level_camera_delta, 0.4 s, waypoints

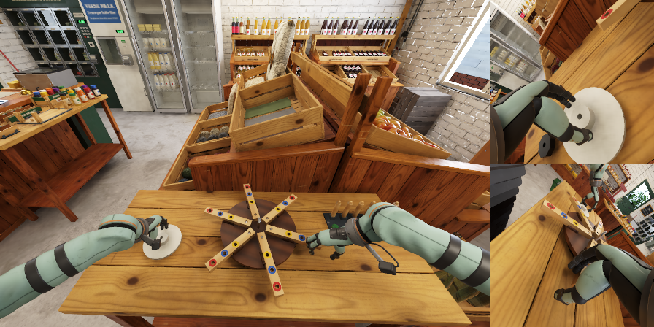R 221 520 253, 0 100 0, -95 0 32, 42, tips 13 12 105, 17 67 106, 4 67 105. L -284 560 331, 0 100 0, -1 0 -100, 54, tips 13 -6 105, 18 -75 106, 4 -71 105. Base. Head 1 32. Camera 1411, 0 61 79, 100 0 0

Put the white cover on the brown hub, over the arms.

R500500500500500500501t500500500i500500500m500499500 L500508500500500500489t499494500i500503500m500508500 B500500500
